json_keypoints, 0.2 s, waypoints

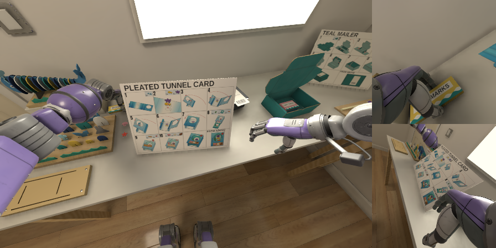R 331 -293 940, 0 0 -100, 65 76 0, 68, tips 15 5 125, 21 88 125, 4 88 125, -12 89 122. L 685 321 815, 0 0 -100, -97 -24 0, 45, tips 16 -15 125, 21 -76 125, 3 -76 126, -13 -75 122. Base. Camera 151 -5 1329, 59 -4 -80, -7 -100 0
{"right": {"points": [331.5, -292.2, 1059.6, 302.7, -326.1, 939.8, 359.9, -259.0, 939.5], "thumb": [15.3, 5.0, 124.5], "index": [21.0, 88.2, 125.2], "middle": [4.0, 88.1, 125.2], "ring": [-12.2, 88.8, 121.8]}, "left": {"points": [684.9, 322.0, 935.1, 653.0, 313.6, 815.2, 716.6, 329.2, 815.1], "thumb": [15.5, -15.2, 124.5], "index": [21.4, -75.6, 125.3], "middle": [3.5, -75.6, 125.5], "ring": [-12.7, -75.2, 121.7]}, "base": [0.0, 0.0, 0.000]}

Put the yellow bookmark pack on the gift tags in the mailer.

{"right": {"points": [331.5, -292.2, 1059.6, 302.6, -326.3, 939.8, 360.1, -258.8, 939.5], "thumb": [15.3, 4.9, 124.5], "index": [20.9, 88.7, 125.2], "middle": [4.0, 87.8, 125.2], "ring": [-12.2, 89.0, 121.8]}, "left": {"points": [684.8, 321.0, 940.1, 660.1, 314.4, 820.1, 709.4, 326.4, 820.1], "thumb": [15.4, -29.3, 122.6], "index": [21.1, -68.6, 124.4], "middle": [3.6, -71.1, 124.6], "ring": [-12.6, -72.6, 121.1]}}
